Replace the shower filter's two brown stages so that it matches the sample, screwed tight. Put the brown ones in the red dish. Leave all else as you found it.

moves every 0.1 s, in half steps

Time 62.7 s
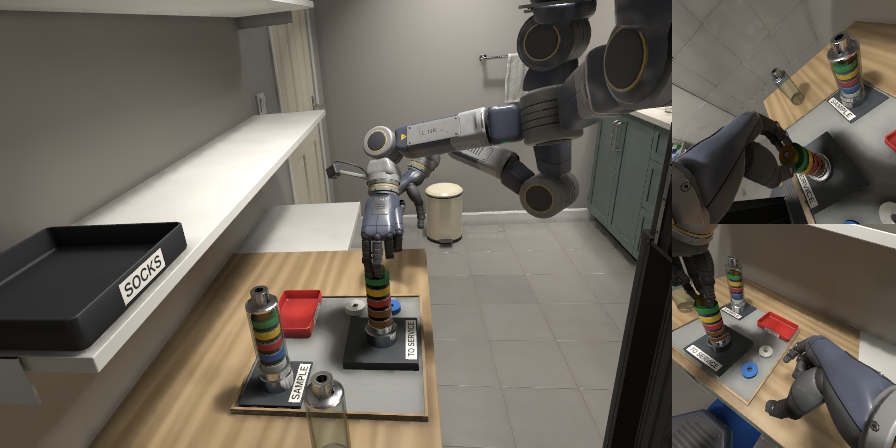C524 R532611494503591458400500493044t515507625i516587626m506544574r490540566l479539560e606587466 L511606437499600500509500600024t513473624i524434626m506434625r490457556l478458551e589541435

L498498496502390498500e378462504
L498498496502390498500
L498498496500398498500t505484496i499509498m500507498e396470482
L500498496500436498500t502495499i499503499m500503499
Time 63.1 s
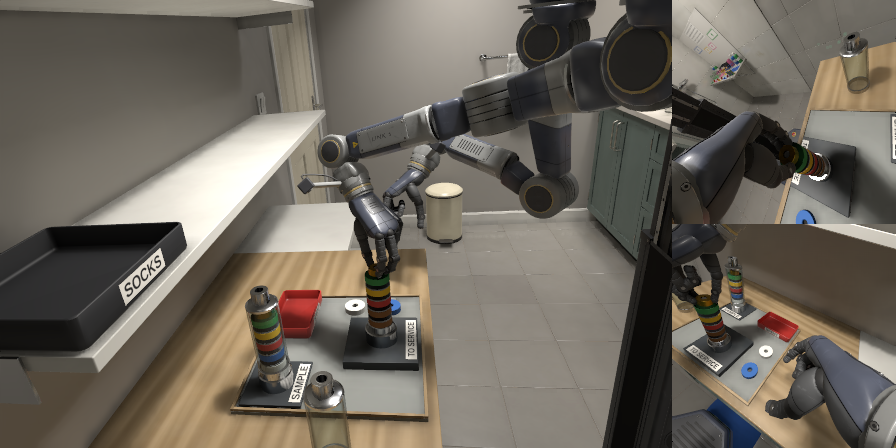C524 R532611494503591458400500493044t515507625i516587626m506544574r490540566l479539560e606588466 L511606437500600499438500578024t513472624i524434626m506433625r490457556l478458551e566533434

Lt500501500i500499500m500499500
Lt500503500i500498500m500499500
Lt500504500i500497500m500497500
Lt500504500i500496500m500496500
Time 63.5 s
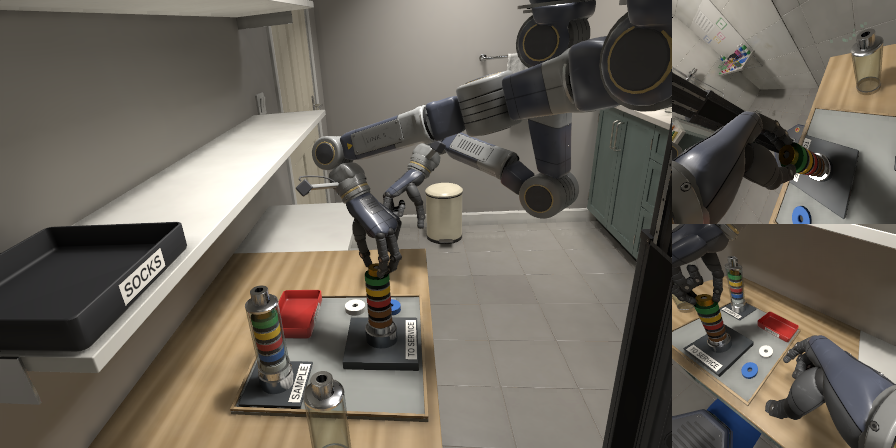C524 R532611494503591458400500493044t515507625i516587626m506544574r490540566l479539560e606587466 L511605437500600500435500576031t512476624i524431626m506431626r490457556l478458551e563533434

Lt501505500i499494500m500493500r500502504l501502502
L502500496t502504500i500496500m500496500r500501503l500501503
Lr500502507l501502506
hold
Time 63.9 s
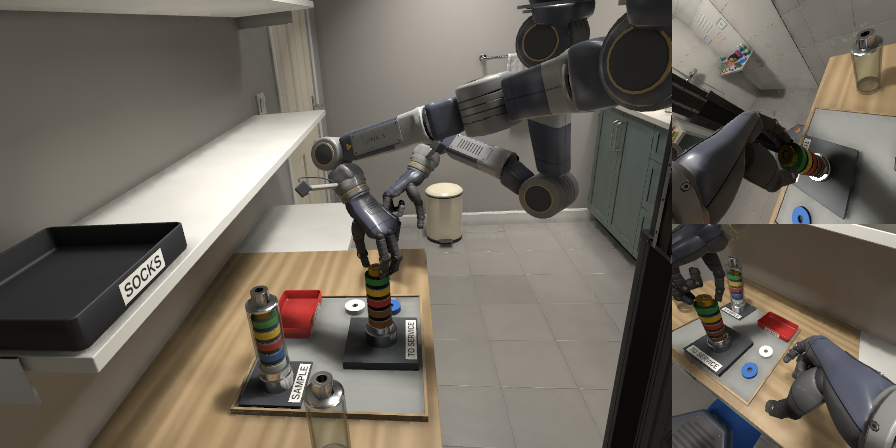C524 R532611494503591458400500493044t515507625i516587626m506544574r490540566l479539560e606587466 L511606437500600500435500576039t514480624i524426626m506426626r490459561l479460556e563533434

L504500496t501500500r500500504l500500503
Lr500500502l500500502
Lr500500502l500500502
hold
Lr500500502
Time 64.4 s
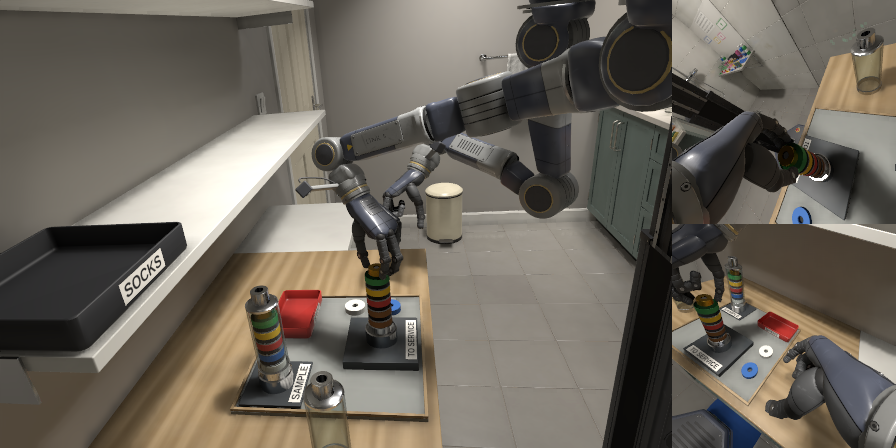C524 R532611494503591458400500493044t515507625i516587626m506544574r490540566l479539560e606587466 L511606437500600500435500576039t515480624i524426626m506426626r490459565l479461559e563533434

L502498498500524500500
L502498498500568500500e558516512
L504498498500600502500
L506498498500608502500e612532508
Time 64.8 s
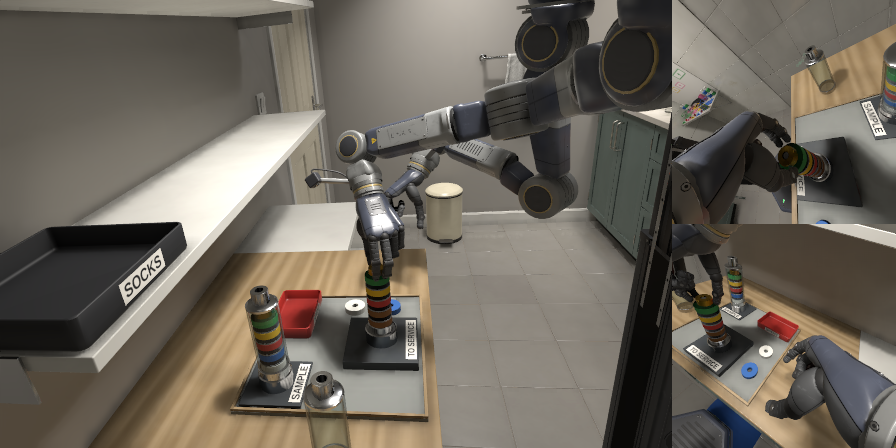C524 R532611494503591458400500493044t515507625i516587626m506544574r490540566l479539560e606588466 L511606437500600500484500599039t515480624i524426626m506426626r490459566l479460559e575537436

L504498498500610500500
L502498498500610500500e612536482
L500500498500610502500
L500500496500608502500e596530468
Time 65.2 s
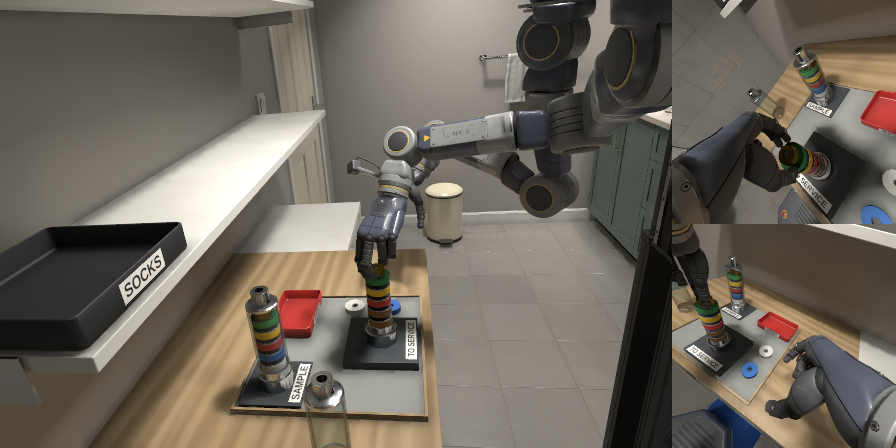C524 R532611494503591458400500493044t515507625i516587626m506544574r490540566l479539560e606587466 L511606437500600501563499577039t515480624i524426626m506426626r490459566l479460559e600544433

L502498496500604502500
L504498498500596502500
L502500498498588502500e536520474
L502500496498584500500e518536470
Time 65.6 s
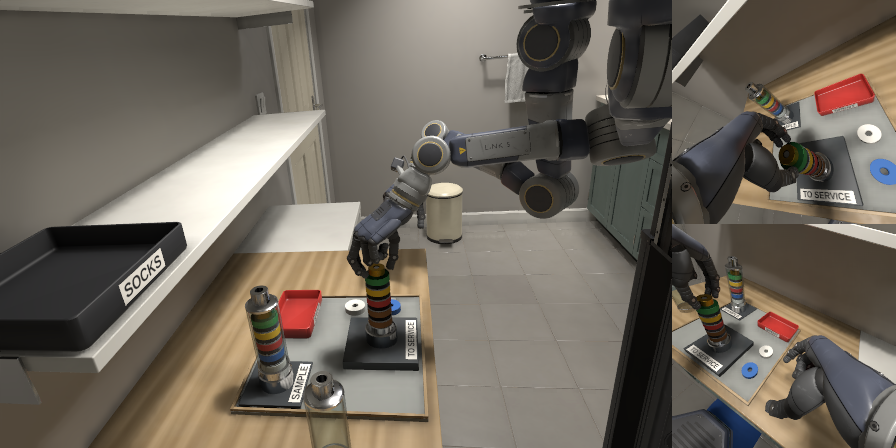C524 R532611494503591458400500493044t515507625i516587626m506544574r490540566l479539560e606588466 L512606437500600500599500517039t515480624i524426626m506426626r490459566l479460559e614549426

L502498496500582500500
L500498498500584500500
L502500500500588500500
L502500500502594500500
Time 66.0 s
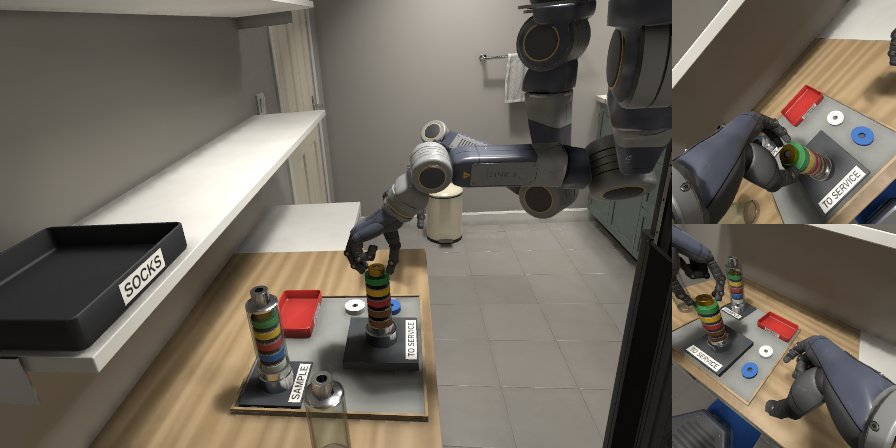C524 R532611494503591458400500493044t515507625i516587626m506544574r490540566l479539560e606588466 L511606436500600499589500454039t515480624i524426626m506426626r490459566l479460559e611561419

L502498500502602500500
L502500498502608500500
L504502498500610498500e394528484
L504502498500612498500
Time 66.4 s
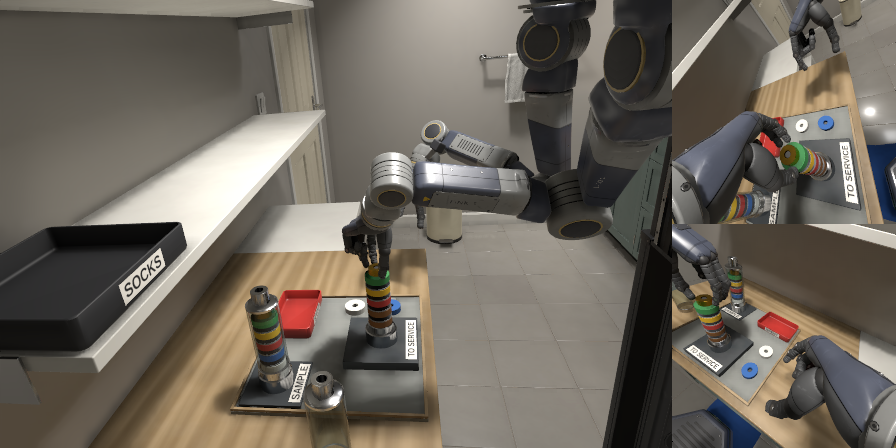C524 R532611494503591458400500493044t515507625i516587626m506544574r490540566l479539560e606587466 L511605437499600499527499404039t515480624i524426626m506426626r490459566l479460559e592572412

L504500498500610498500e390490504
L504500496500602498500t500496500i499507499m500505499
L502498496502564498500t500490500m500511499
Li500507500m500505500
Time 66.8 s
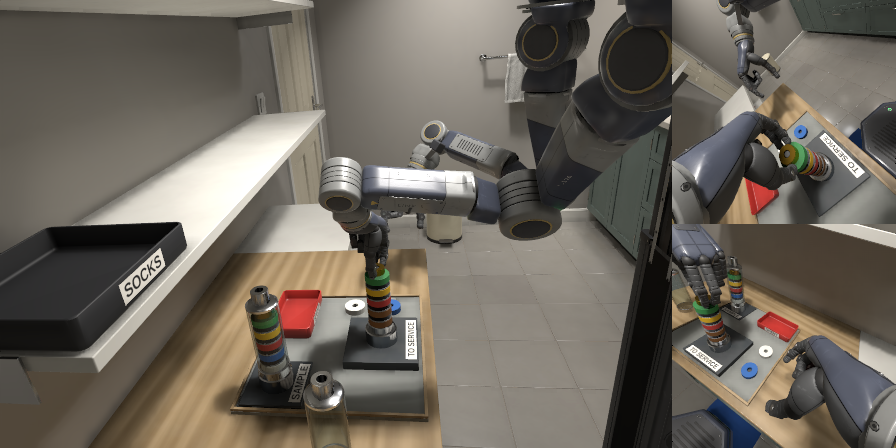C524 R532611494503591458400500493044t515507625i516587626m506544574r490540566l479539560e606587466 L511606437500600500468500405028t515474624i524431625m506432625r490459566l479460559e573570411

Lt500496500i501500500m500504500
L504500498500498500500t501495498i500503499m500503499r500500499
L502500498t502479493i498511497m500511496r500500497l500500498
L502500498500490500500t504466486i497518495m499516493
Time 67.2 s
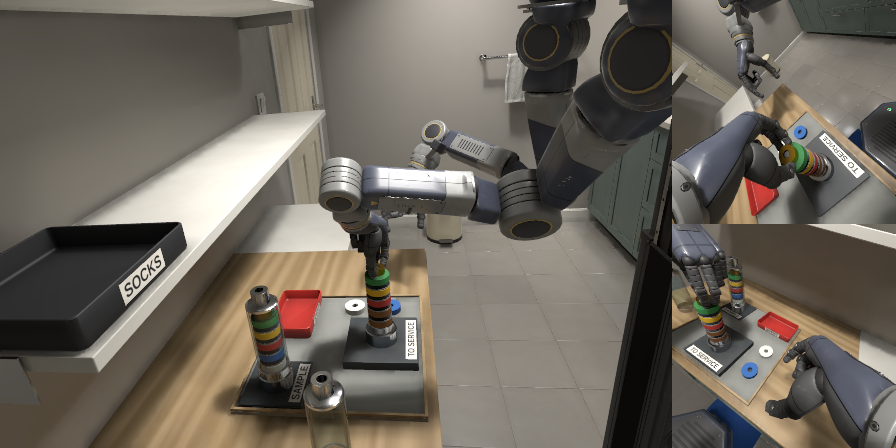C524 R532611494503591458400500493044t515507625i516587626m506544574r490540566l479539560e606587466 L511606437500600500468500405025t514473624i524433625m506433625r490459565l479460559e572570411

L502498498500452500500t505463484i497519494m499518492r500500497l501500497e542506504
L502498498500412500500t505462483i497519493m499519492r500500497
L504498500500394500500i497520493r500500497l501499498e600512496
L502498500500392500500t505464484i498519493m500517492r500500497l500500498e606500498
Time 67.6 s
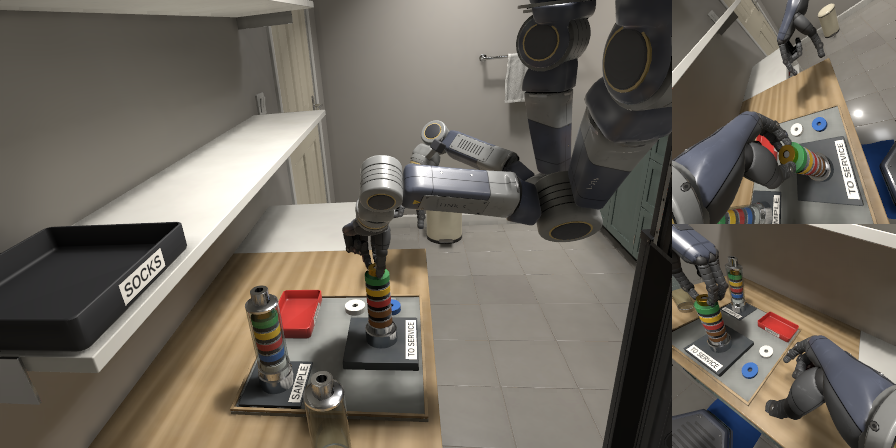C524 R532611494503591458400500493044t515507625i516587626m506544574r490540566l479539560e606587466 L511606436500600500534500406023t514472624i523434625m505435625r490459561l479460555e588572411

L502498498500392500500t505467486i498517494m501516493r500500497l500500498e604484506
L500498498500392500500t504470488i498515495m501514494l500500498
L502498498498398500500t504472490i497514496m500513495r500499497l500499498e584446534
L502500498498402500500t503474491i497513496m499512495l500499498
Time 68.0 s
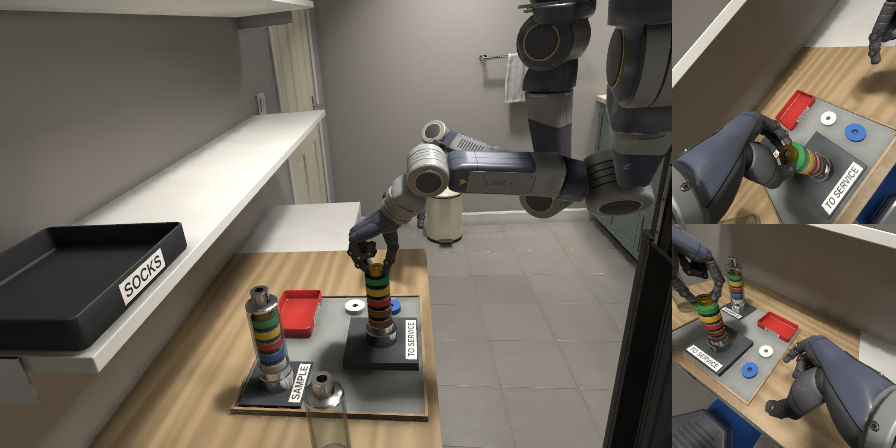C524 R532611494503591458400500493044t515507625i516587626m506544574r490540566l479539560e606587466 L511606436501600500591500459023t515472624i524433625m506434625r490459558l479459553e608565415

L502500498498408500500t503476492i498512497l500499498
L502500498498416500500t502477492m500511496r499499499
L502500498500420500500r499499499l500499499
L500500498500416500500t501478493m501510496
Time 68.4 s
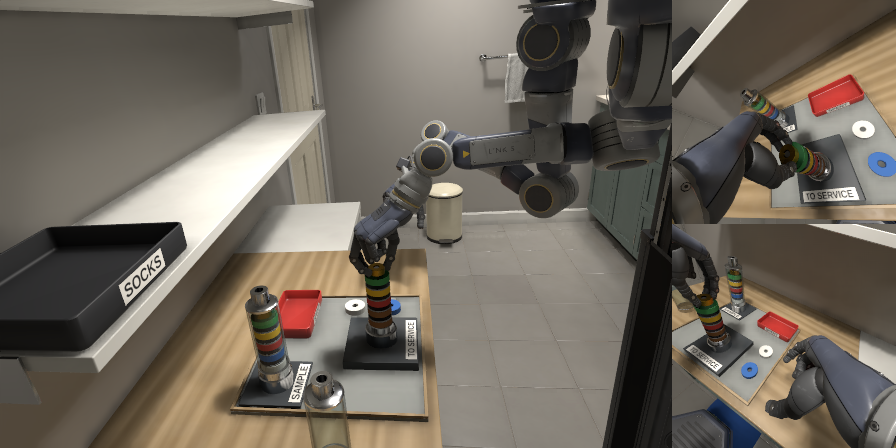C524 R532611494503591458400500493044t515507625i516587626m506544574r490540566l479539560e606587466 L512606437500600501598500522023t515472624i524433625m506434625r490458556l478458551e615550425

L500500498500414500500r500499499
L500500498500408500500t502477493
L500500498500398498500
L500500496500390498500e406468538
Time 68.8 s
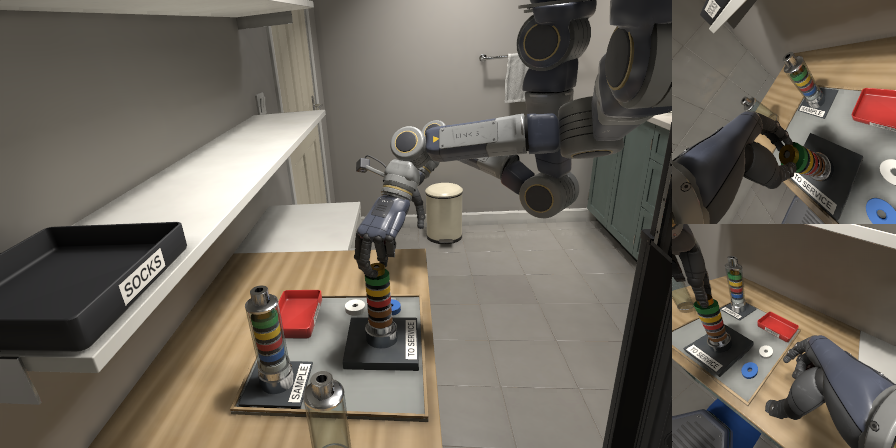C524 R532611494503591458400500493044t515507625i516587626m506544574r490540566l479539560e606587466 L512606437500600501558500582024t514473624i524434625m507434625r490457556l478458551e604546431

L500500496500390500500
L500498496500390500500e384460524
L500498496500390498500
L500500494502390498500
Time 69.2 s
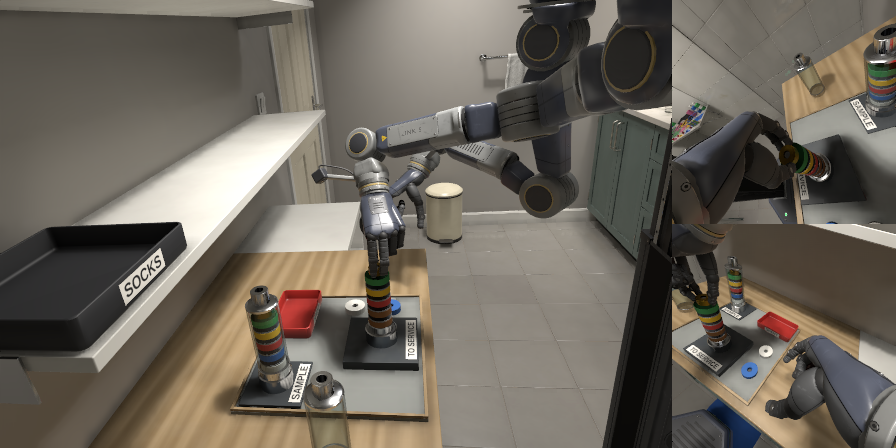C524 R532611494503591458400500493044t515507625i516587626m506544574r490540566l479539560e606587466 L511605437499600500478500598024t514473624i524434625m507434625r490457556l478458551e580538436

L500498494502390500500e386464490
L500498494502414498500t503488497i499505498m500505498
L500498496502460498500t501500500i500499500m500501500
Lt501501500i500498500m500499500
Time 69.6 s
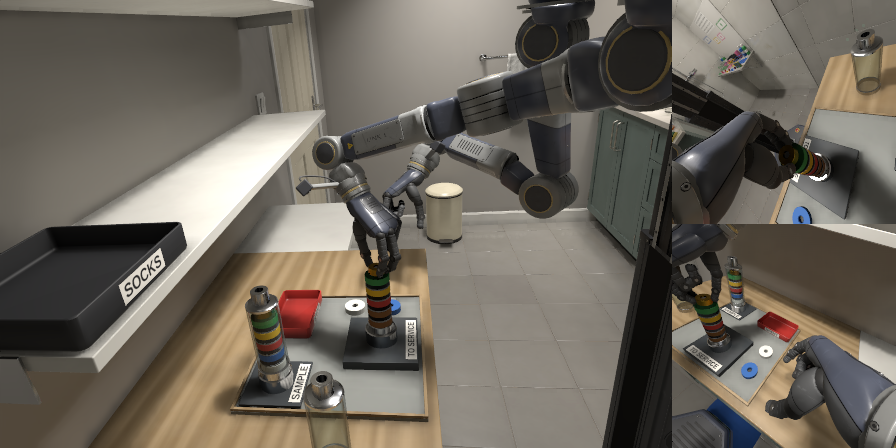C524 R532611494503591458400500493044t515507625i516587626m506544574r490540566l479539560e606587466 L511605437500600500435500576026t512474624i525433625m507433625r490457556l478458551e564533434

Lt501503500i500497500m500498500
L502500496t501503500i500496500m500497500
Lt501506500i500494500m500494500r500501502l500501501
Lt502504500r500503503l501503503
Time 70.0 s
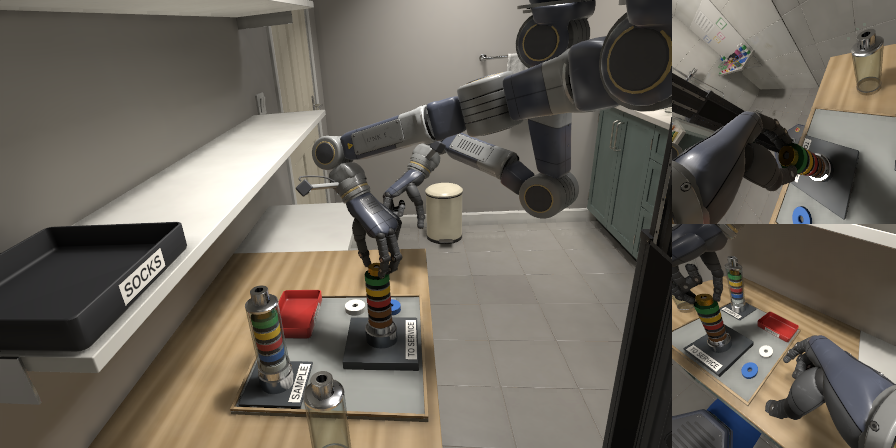C524 R532611494503591458400500493044t515507625i516587626m506544574r490540566l479539560e606587466 L511605437500600500435500576036t514479624i525428625m507428625r490458557l478459551e564533434

L502500498500514500500i499497500r500502506l500501504
L502500498500554500500r500501504l500501503
L504498498500592500500r500500503l500499504e584524514
L506498498500608500500r500500502l501501504
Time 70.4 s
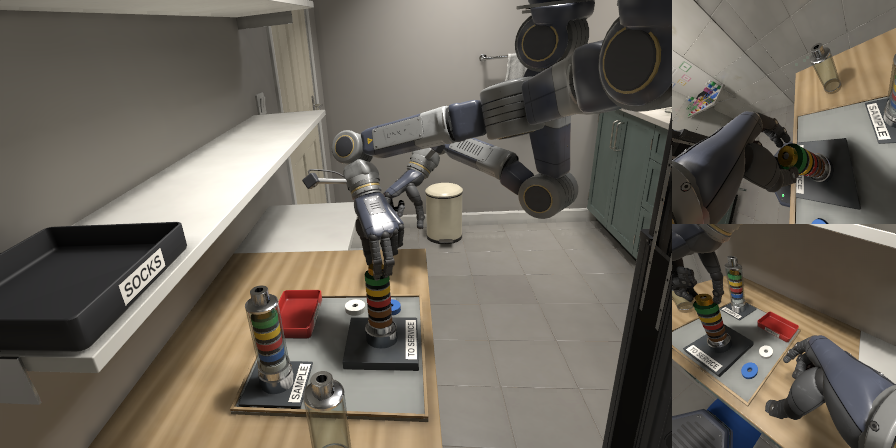C524 R532611494503591458400500493044t515507625i516587626m506544574r490540566l479539560e606587466 L511606437500600500478500598039t515480624i524426625m507426625r490460562l478460556e574536436

L504498498500610502500r500500502l501501504e616536498
L502498498500610502500r500500502
L502500498500608500500r500500502e608538474
L500500498500608500500r500500502
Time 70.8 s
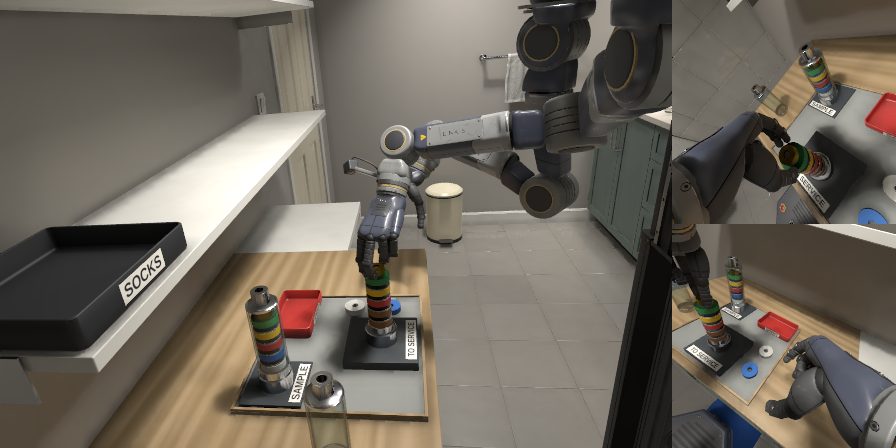C524 R532611494503591458400500493044t515507625i516587626m506544574r490540566l479539560e606588466 L512606437501600501549499587039t515480624i524426625m507426625r490460564l479461559e599544433

L502500498500606502500r500500502e584524466
L504498498500598502500
L504498496498590502500
L502500496498586502500e522538466
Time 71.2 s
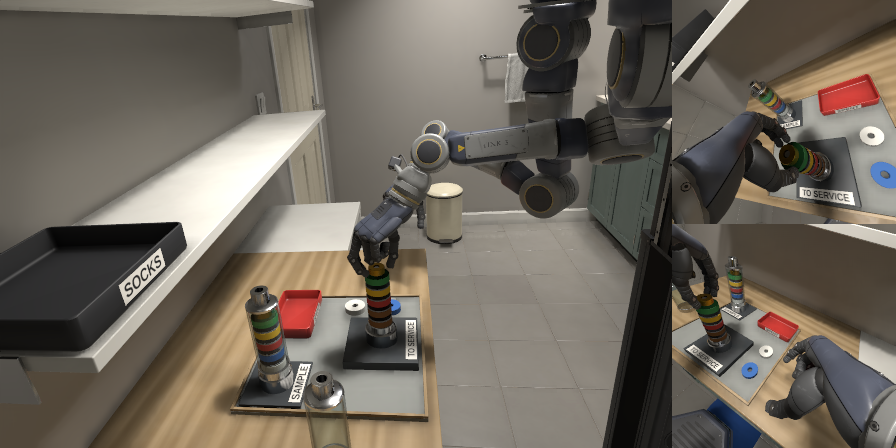C524 R532611494503591458400500493044t515507625i516587626m506544574r490540566l479539560e606587466 L512605437500600500598500522039t515480624i524426625m507426625r490460566l479461559e613548427

L500500496500582500500e506552462
L500500498500582500500
L502500500500588500500
L502498500502594500500
